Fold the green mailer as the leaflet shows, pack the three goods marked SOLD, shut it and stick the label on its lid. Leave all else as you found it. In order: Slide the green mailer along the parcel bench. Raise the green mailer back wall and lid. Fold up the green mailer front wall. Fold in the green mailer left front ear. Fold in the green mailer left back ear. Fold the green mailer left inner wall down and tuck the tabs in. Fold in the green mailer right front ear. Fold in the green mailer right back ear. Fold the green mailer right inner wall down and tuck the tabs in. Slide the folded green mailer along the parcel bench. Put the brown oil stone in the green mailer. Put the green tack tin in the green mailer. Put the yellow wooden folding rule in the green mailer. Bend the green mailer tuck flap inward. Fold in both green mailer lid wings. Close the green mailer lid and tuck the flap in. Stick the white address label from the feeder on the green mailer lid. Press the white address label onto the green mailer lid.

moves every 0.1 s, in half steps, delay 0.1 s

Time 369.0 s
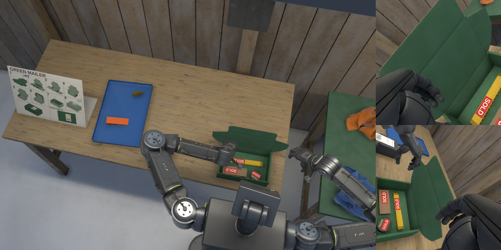C564 R605858379500600500445500583062t513502605i517576606m504577605r489577602l477578591e666826295 L537885402499600500451500413031t513483605i518439606m503439606r489438602l477437592e453825375

L377382451497566500500
L378382453497566500500
L385386455499562498500
L420416459499548498500
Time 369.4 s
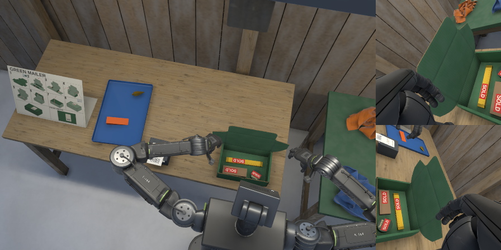C564 R605858379500600500444500583062t513502605i517576606m504577605r489577602l477578591e666826295 L516867399498600500427499432031t513483605i518439606m503439606r489438602l477437592e427815354

R486498481 L458452464499532498500
hold
hold
hold
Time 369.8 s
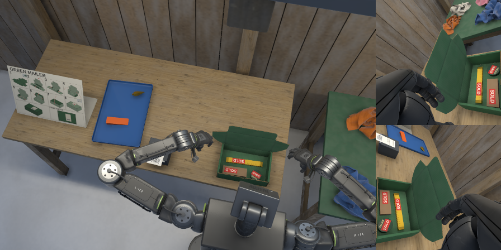C564 R604858379500600500444500583062t513502605i517576606m504577605r489577602l477578591e666827295 L507858398500600500418500443031t513483605i518439606m503439606r489438602l477437592e418815341

hold
R464508499517508520500t500505500i500496500m499494500r500494500l500496501
R444518519531520539500t500510500i500491500m499489500r500489500l500491501
R429528545545526561500t500511500i500490500m500493500r500495500l500493501
